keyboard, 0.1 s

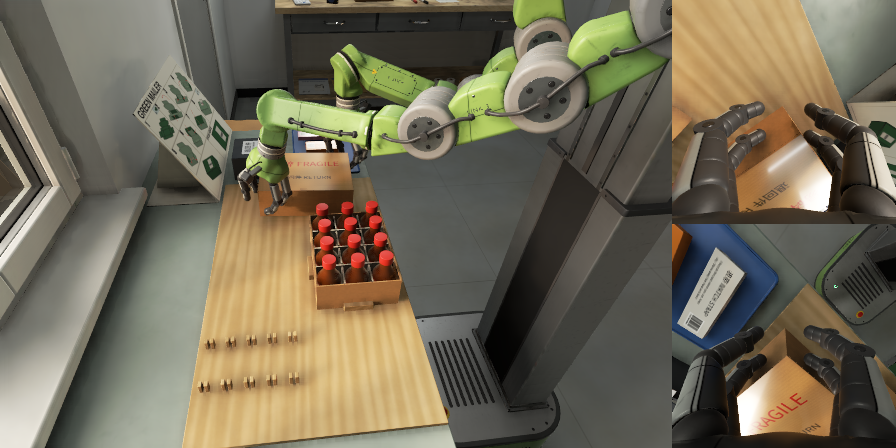R 36 584 989, 0 100 0, 76 0 -65, 44, tips 19 -29 147, 18 30 147, -18 32 147, -18 -30 147. L -169 585 792, -24 96 14, -83 -28 49, 44, tips 18 30 146, 18 -30 147, -18 -30 147, -18 32 147. Base. Camera 1454, 1 64 77, 100 -1 0

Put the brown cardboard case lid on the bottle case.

R> a8 r10 w7 q4 L> d8 r10 s6 q4 ring 0 -1 0
